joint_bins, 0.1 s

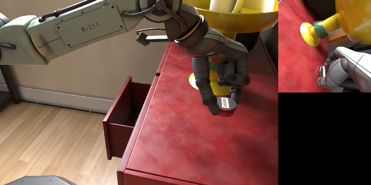R joints 33 4 106 4 -66 -47, 538 -297 568, 2 -47 -88, 100 7 -2, 28, tips 20 23 148, 19 87 150, 8 53 76, -13 51 68. Torso joints 638. Camera 176 -556 870, 41 72 -56, 86 -51 -1

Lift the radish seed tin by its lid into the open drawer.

128 128 128 128 128 128 27 128 128 128 128 128 128 128 128 128 128 128 128 128
